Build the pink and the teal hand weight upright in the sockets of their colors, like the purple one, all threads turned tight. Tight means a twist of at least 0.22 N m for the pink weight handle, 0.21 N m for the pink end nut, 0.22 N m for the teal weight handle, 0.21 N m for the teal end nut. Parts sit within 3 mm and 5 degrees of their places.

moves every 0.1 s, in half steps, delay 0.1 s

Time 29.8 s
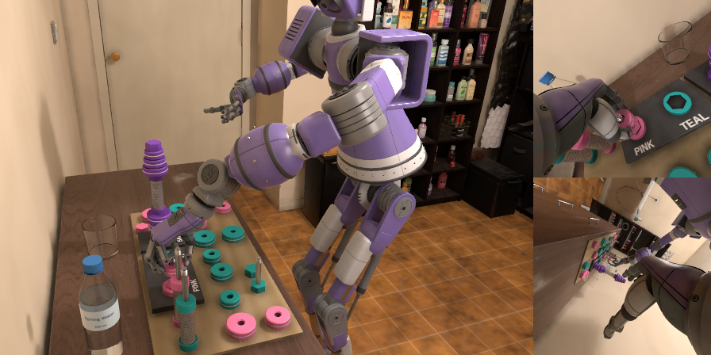C525 R459618627420515442559500419096t515488623i521606624m504606625r487607622e549580686 L452648452500600500594500533034t514478624i523431625m506429626r490457556e539561449

L500528500t500501500i500499500m500499500
L500512500t500501500i500498500m500499500
Lt500501500i500498500m500498500
Lt500501500i500498500m500498500
Lt500505500i500494500m500494500r500501501
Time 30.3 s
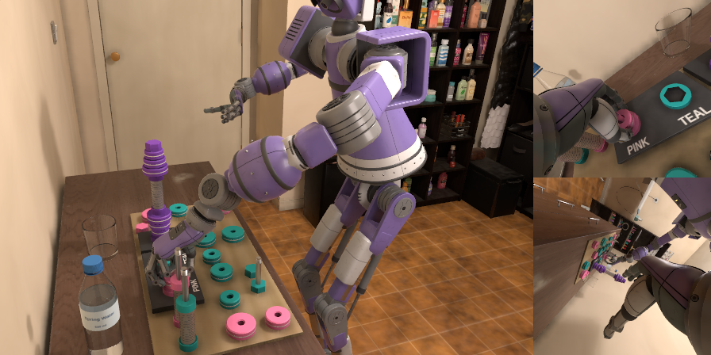C525 R459618627420515442559500419096t515488623i521606624m504606625r487607622e549580686 L452655452500600500594500533038t514481624i524428625m506427626r490457556e538565450

Lt500507500i500492500m500493500r500501505
Lt501505500r500503506
Lr500502507
L500496500i500498500m501499499r500501505
L500478500t500506500i500494500m501494499
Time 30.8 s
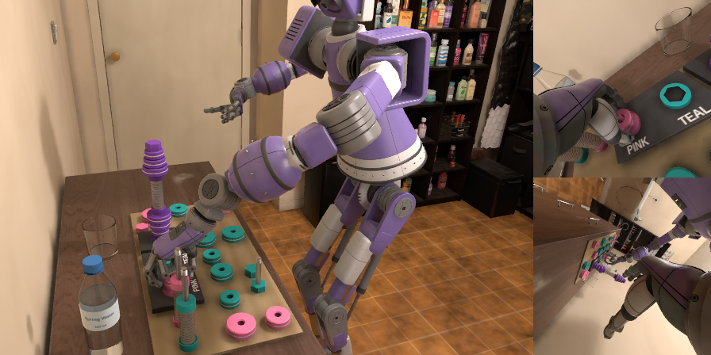C525 R459618627420515442559500419096t515488623i521606624m504606625r487607622e549580686 L452655452500600500594500533052t515487624i524420625m506419626r490460562e538566450

L500456500500496500500i500494500r500500502
L503430502500488500500m500496500e518462488
L512416503500482500500e526458486
L531422501500478500500e540464483
L552442498500476500500
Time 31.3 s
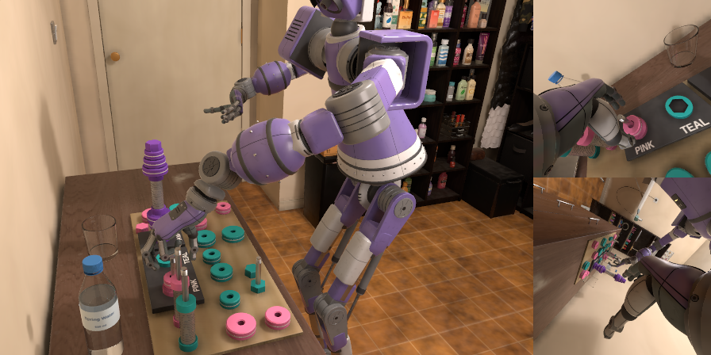C525 R459618627420515442559500419096t515488623i521606624m504606625r487607622e549580686 L453641453500600500592500540064t515492624i524414625m506414625r490460566e542559448

L576476491501474498500
L590496481501472498500
L596516475501470498500
L593526473500470500500
L590534469500470500500
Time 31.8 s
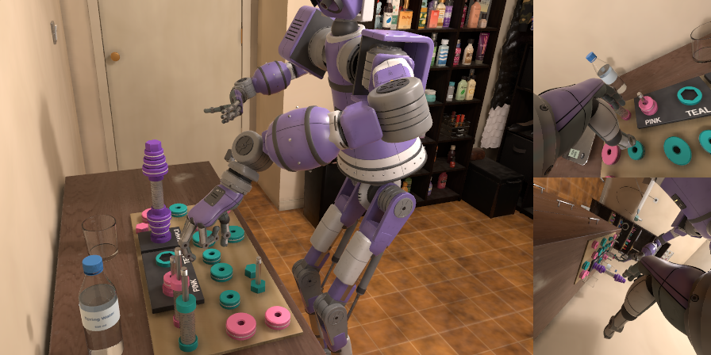C525 R459618627420515442559500419096t515488623i521606624m504606625r487607622e549580686 L474635449500600500578500562064t515493624i524414625m506414625r490460566e560557443

L587540467501468498500
L585544466501470498500
L580546462498472499500
L574548461500474500500
L565550459500476500500
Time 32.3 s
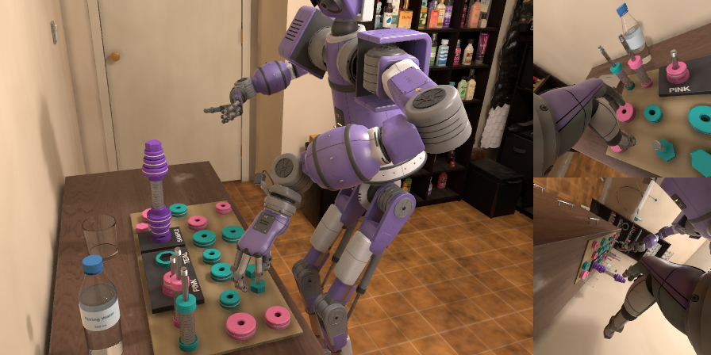C525 R459618627420515442559500419096t515488623i521606624m504606625r487607622e549580686 L496644441500600500560500580064t515493624i524414625m506414625r490460566e576561443

L544544467500482500500
L523536477498488499500
L508522488
L502508497500498500500
hold
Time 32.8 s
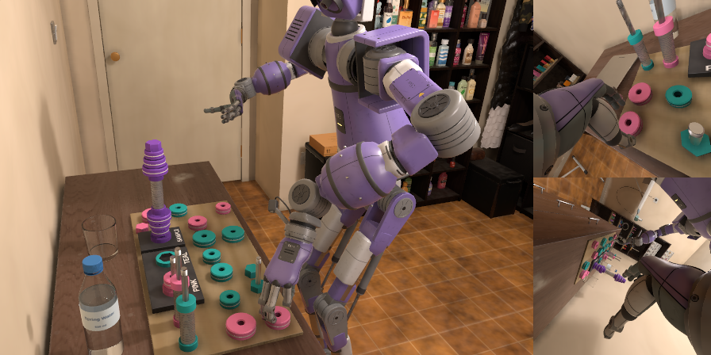C525 R459618627420515442559500419096t515488623i521606624m504606625r487607622e549580686 L508656432500600500545500589064t515493624i524414625m506414625r490460566e579562443

hold
L498512499t500493500i500505500m500506500
L498524499t500488500i500511500m500511500
L497530501t500487500i500512500m500512500
L499530502t500489500i500512500m500512500
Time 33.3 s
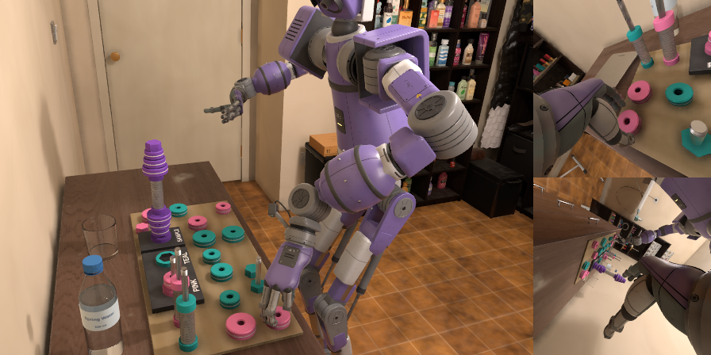C525 R459618627420515442559500419096t515488623i521606624m504606625r487607622e549580686 L508658432500600500545500590058t515489624i524417626m506417625r490460566e578563443

L500518500t501497500i500501500m500501500e484502499
L502510501t501492499i499501500m500502499r500500498
Lt501487498i499504499m500506498r500500497
Lt500487498i499506499m500508498r500500497
Lt500487498i499507499r500500497
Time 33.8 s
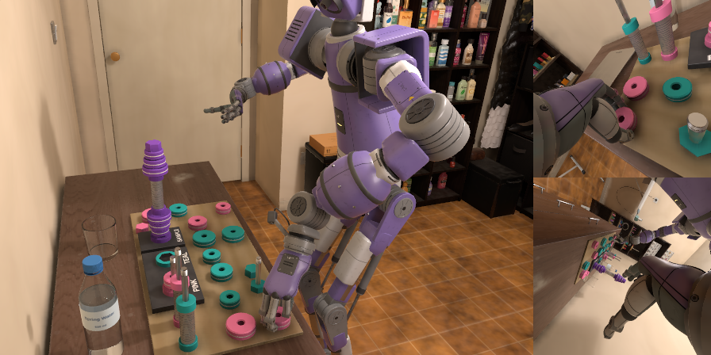C525 R459618627420515442559500419096t515488623i521606624m504606625r487607622e549580686 L508663432500600500545500589044t515482625i524425626m506423625r490460564e574564443

Lt500486498m500509498r500499498
L500498500t500485497i499507499r500499498
L496482502501504498500t501484497i499508499m500510498r500499498
L489460509500508500500t501482497
L471442522500516500500
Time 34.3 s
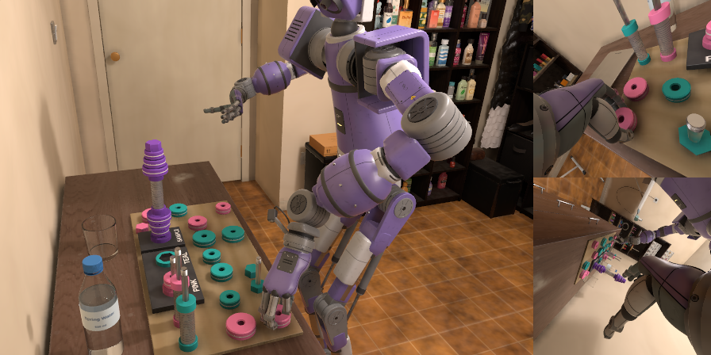C525 R459618627420515442559500419096t515488623i521606624m504606625r487607622e549580686 L507660433500600500546500589043t515482624i524426626m506424626r490459560e575564443

L452436533500524500500t501480496i499509498m500511497r500499499
L438436538500528500500t501479496m500512497r500499498
L430440540500532500500t501478495i499510498
L424444538500534500500t502477494i499510498m499513496
L421450536500534500500t502475494i499511498r500500499e455486499
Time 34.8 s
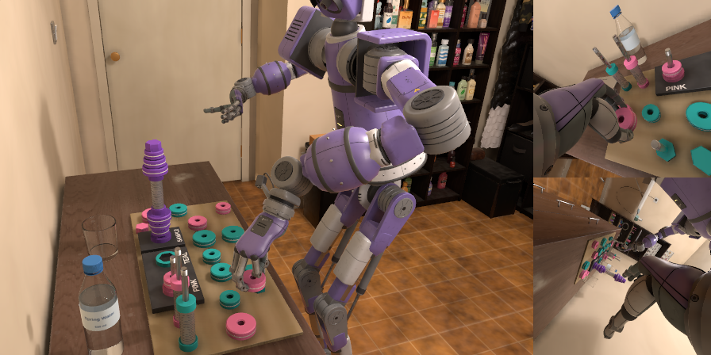C525 R459618627420515442559500419096t515488623i521606624m504606625r487607622e549580686 L495646441500600500564500577042t515482625i524426626m507424626r490458558e575561443

L418458532500532500500e447484501
L414462532502534501500t502474493i498512497m500515495e440484503
L413468526502534501500t502473493r500499499e436486506
L408472523499532502500e431486509
L410484517499528502500e425492515
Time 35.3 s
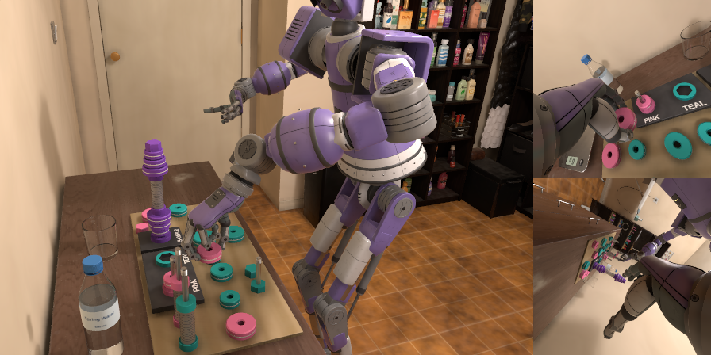C525 R459619627420515442559500419096t515488623i521606624m504606625r487607622e549580686 L469634450501600500587499550042t515482624i524426625m506424625r490457557e560557443

L413494512499526502500e427494519
L439512505500518500500
L463520502502512501500
L487516498
L498504499499502502500
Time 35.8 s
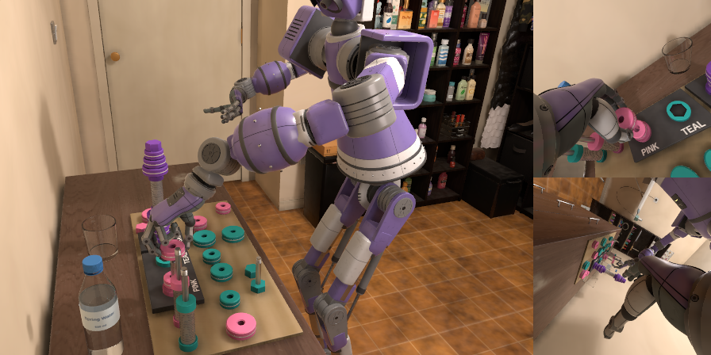C525 R459618627420515442559500419096t515488623i521606624m504606625r487607622e549580686 L452636452500600501594499534042t515482624i524426625m506424625r490457556e543556447

hold
hold
L502500501
L502504501
L502514501
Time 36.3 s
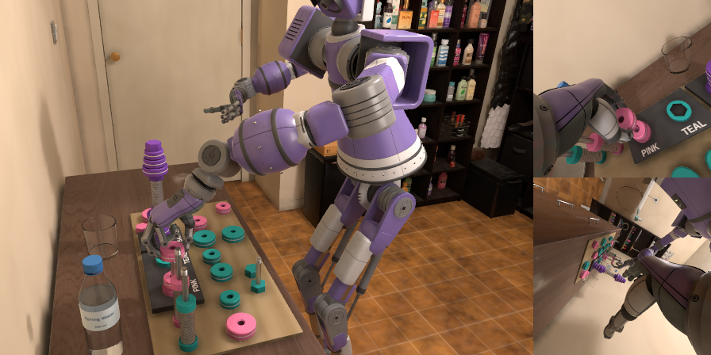C525 R459618627420515442559500419096t515488623i521606624m504606625r487607622e549580686 L452636452500600500594500533042t515482624i524427625m506424625r490457556e543557447

L502526501
L502542501
L500552500t501479495i499509498m500511497
L501550498t500493499i500503500m500504500
L500530500500500500500t500501500i500499500m500499500
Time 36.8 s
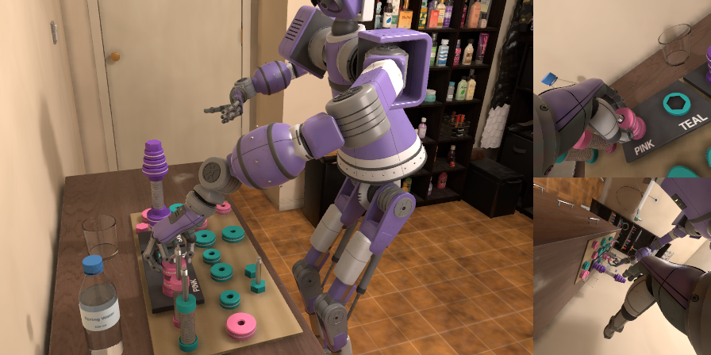C525 R459618627420515442559500419096t515488623i521606624m504606625r487607622e549580686 L452647452500600500594500533042t515482624i524426625m506424625r490457556e541562448

L502514501t500501500i500499500m500499500
Lt500501500i500498500m500498500
Lt500502500i500498500m500498500
Lt500506500i500494500m500495500r500501501
Lt500507500i500492500m500493500r500502505
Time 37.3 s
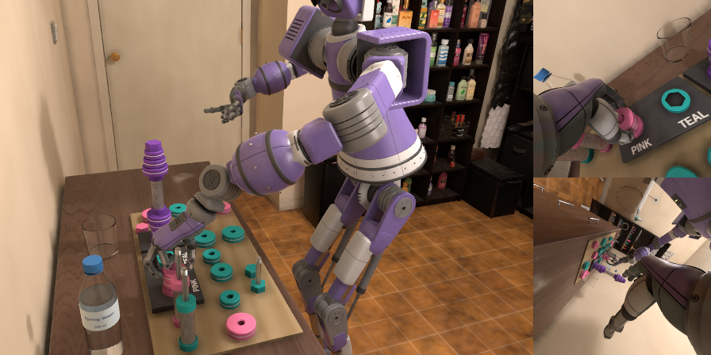C525 R459618627420515442559500419096t515488623i521606624m504606625r487607622e549580686 L452649453500600500594500533048t515485625i524423625m506421626r490457556e540564449

Lm500495500r500503507
Lr500502506
L500496500i500498500m500499500r500501504
L498480499t501506500i500494500m500494500r500500503
L503458499i500494500e509472494
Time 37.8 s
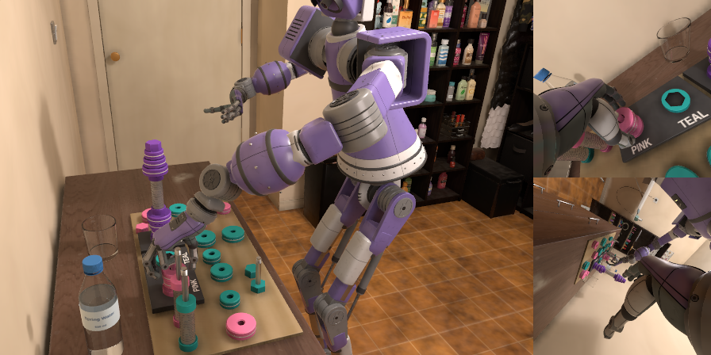C525 R459618627420515442559500419096t515488623i521606624m504606625r487607622e549580686 L453649453500600500594500533062t515492625i524415625m506415626r490460564e540564449

L518440502
L534430506
L559442501
L580458496
L590484483
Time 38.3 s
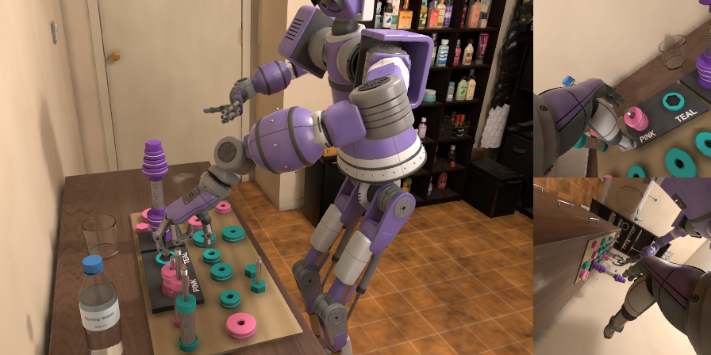C525 R459618627420515442559500419096t515488623i521606624m504606625r487607622e549580686 L462634453500600500594500533072t515497625i524410625m506410626r490460566e551556445

L588508469
L576528455
L565544445
L553556439
L540558436
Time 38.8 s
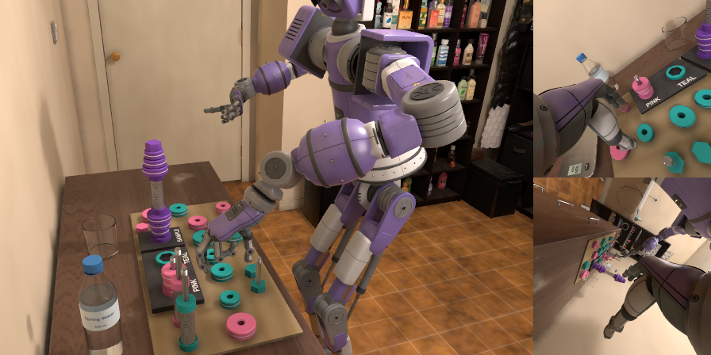C525 R459618627420515442559500419096t515488623i521606624m504606625r487607622e549580686 L483639442500600500594500533072t515497625i524410625m506410626r490460566e573558443

L530562433
L522562438
L511548455
L506536470
L502518487
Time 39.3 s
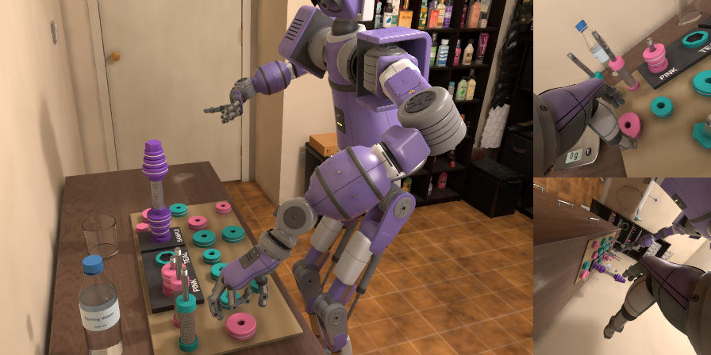C525 R459618627420515442559500419096t515488623i521606624m504606625r487607622e549580686 L490654427500600500594500533072t515497625i524410625m506410626r490460566e573561443

hold
hold
L500500500
L500502500t500498500i500503500m500502500
L500514500t500492500i500508500m500508500
L498526499t500489500i500512500m500512500
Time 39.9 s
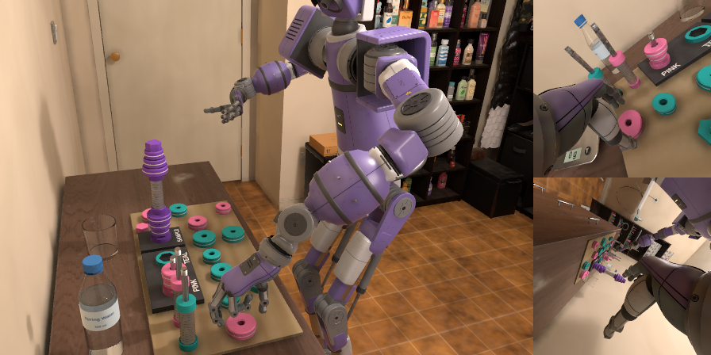C525 R459618627420515442559500419096t515488623i521606624m504606625r487607622e549580686 L490656426500600500594500533072t515497625i524411625m506410626r490460566e571562443

L497534501t500489500i500512500m500512500
L500532500t500490500i500510500m500511500
L502520501t499501500i499500500m500501500
L503510499t499489499i499504499m500506498r500500499
Lt501477496i498509498m500510496r500500497
